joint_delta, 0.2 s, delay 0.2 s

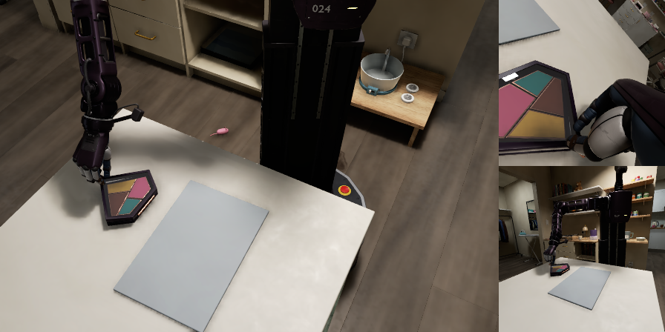R joints 81 98 -131 100 13 -16 87, 312 -504 45, 0 0 -100, 94 -33 0, 0, tips 13 30 104, 13 49 105, 5 37 62, -8 34 55, -18 33 50. Torso joints 730. Base. Camera 957 -198 855, -64 2 -77, 3 100 0

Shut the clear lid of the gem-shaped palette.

R543482434480427507581501t500501500i500500500m500500500r500500500l500500500 B500500500
